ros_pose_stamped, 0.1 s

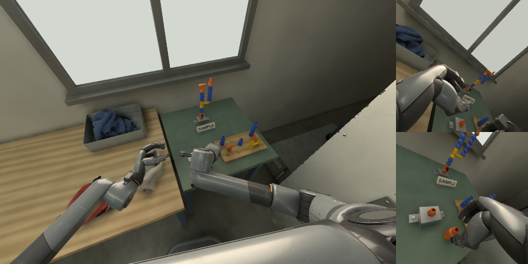R 480 -135 883, 3 -6 -100, 78 -62 6, 39, tips 17 19 123, 26 75 125, 6 75 125, -13 41 67. L 488 68 995, 34 -92 -18, -94 -35 0, 33, tips 17 -22 124, 26 -72 125, 6 -72 125, -13 -40 67. Base. Head -10 51. Camera 125 -13 1542, 62 -11 -78, -17 -98 0
right_pose: {position: {x: 0.4800, y: -0.1348, z: 0.8835}, orientation: {x: 0.900, y: 0.435, z: 0.002, w: 0.033}}
right_gripper: {position: 0.0394}
right_thumb: {thumb_x: 0.0167, thumb_y: 0.0189, thumb_z: 0.1235}
right_index: {index_x: 0.0261, index_y: 0.0750, index_z: 0.1249}
right_middle: {middle_x: 0.0056, middle_y: 0.0747, middle_z: 0.1246}
right_ring: {ring_x: -0.0131, ring_y: 0.0406, ring_z: 0.0668}
left_pose: {position: {x: 0.4881, y: 0.0679, z: 0.9952}, orientation: {x: 0.630, y: -0.437, z: 0.526, w: 0.367}}
left_gripper: {position: 0.0331}
left_thumb: {thumb_x: 0.0165, thumb_y: -0.0223, thumb_z: 0.1240}
left_index: {index_x: 0.0258, index_y: -0.0719, index_z: 0.1246}
left_middle: {middle_x: 0.0056, middle_y: -0.0718, middle_z: 0.1245}
left_ring: {ring_x: -0.0131, ring_y: -0.0402, ring_z: 0.0667}
base: {forward: 0.0000, left: 0.0000, turn_left: 0.000}
head: {pan: -0.175, tilt: 0.888}

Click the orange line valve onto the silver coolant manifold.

right_pose: {position: {x: 0.4810, y: -0.1361, z: 0.8710}, orientation: {x: 0.903, y: 0.428, z: 0.004, w: 0.030}}
right_gripper: {position: 0.0223}
right_thumb: {thumb_x: 0.0172, thumb_y: 0.0272, thumb_z: 0.1225}
right_index: {index_x: 0.0256, index_y: 0.0701, index_z: 0.1244}
right_middle: {middle_x: 0.0056, middle_y: 0.0704, middle_z: 0.1241}
right_ring: {ring_x: -0.0134, ring_y: 0.0406, ring_z: 0.0670}
left_pose: {position: {x: 0.4881, y: 0.0678, z: 0.9952}, orientation: {x: 0.630, y: -0.437, z: 0.526, w: 0.367}}
left_gripper: {position: 0.0334}
left_thumb: {thumb_x: 0.0165, thumb_y: -0.0220, thumb_z: 0.1240}
left_index: {index_x: 0.0253, index_y: -0.0721, index_z: 0.1246}
left_middle: {middle_x: 0.0056, middle_y: -0.0718, middle_z: 0.1249}
left_ring: {ring_x: -0.0131, ring_y: -0.0402, ring_z: 0.0668}
head: {pan: -0.178, tilt: 0.888}
